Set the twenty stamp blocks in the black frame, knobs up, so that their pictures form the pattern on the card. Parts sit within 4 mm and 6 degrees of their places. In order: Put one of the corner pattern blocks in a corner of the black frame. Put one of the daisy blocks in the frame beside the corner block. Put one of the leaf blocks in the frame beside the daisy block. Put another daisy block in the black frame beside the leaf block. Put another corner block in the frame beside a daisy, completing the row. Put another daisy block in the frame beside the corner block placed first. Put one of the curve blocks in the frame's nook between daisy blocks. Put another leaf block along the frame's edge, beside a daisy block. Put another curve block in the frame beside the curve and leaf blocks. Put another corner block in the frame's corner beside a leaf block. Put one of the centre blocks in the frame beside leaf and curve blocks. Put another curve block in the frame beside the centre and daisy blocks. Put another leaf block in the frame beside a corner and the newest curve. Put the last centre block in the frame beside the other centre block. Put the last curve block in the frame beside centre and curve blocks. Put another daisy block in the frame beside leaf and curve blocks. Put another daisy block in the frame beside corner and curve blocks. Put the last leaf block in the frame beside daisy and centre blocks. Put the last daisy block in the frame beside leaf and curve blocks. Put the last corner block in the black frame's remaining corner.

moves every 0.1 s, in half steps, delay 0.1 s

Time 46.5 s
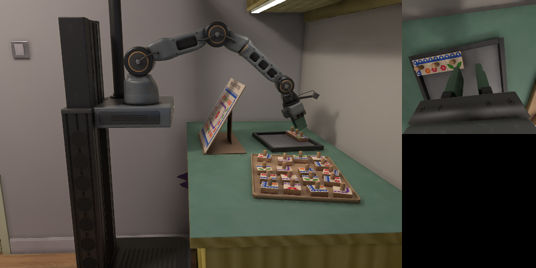C515 R603591604542591506513500401028e514495600

R453500404499504498500
R454500408499504496500
R450500407
R446500408501502497500
R441500412501502497500
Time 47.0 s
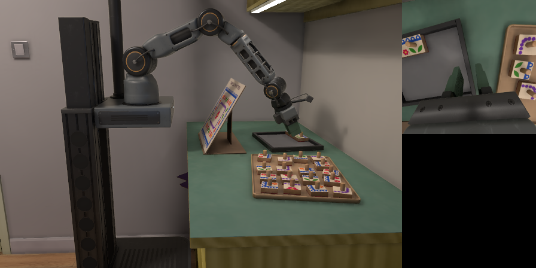C515 R590591578545589505510500401028e509486586

R436500418499502496500
R428500429499502496500
R420502438501502497500
R423504452501502496500
R433508465499502496500
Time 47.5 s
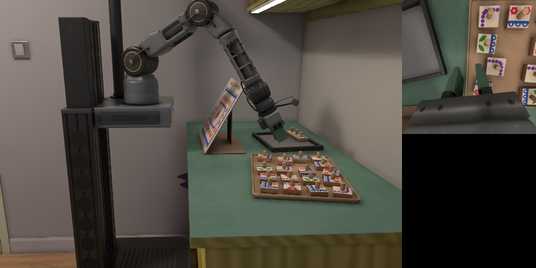C515 R571591556547588504508501400028e501478573

R451514479
R471518489499500498500
R485516494
R495510497
hold
